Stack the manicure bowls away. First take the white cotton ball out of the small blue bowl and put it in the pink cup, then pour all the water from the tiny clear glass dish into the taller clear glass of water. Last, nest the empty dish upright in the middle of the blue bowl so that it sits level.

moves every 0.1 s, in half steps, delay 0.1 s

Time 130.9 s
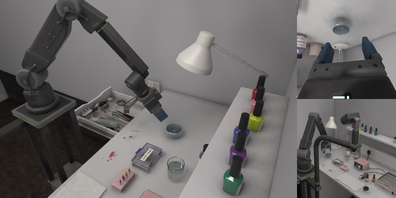C533 R503637434548587515470500595079

hold
hold
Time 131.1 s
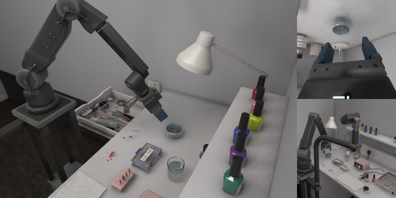C533 R503637434548587515470500595079

done
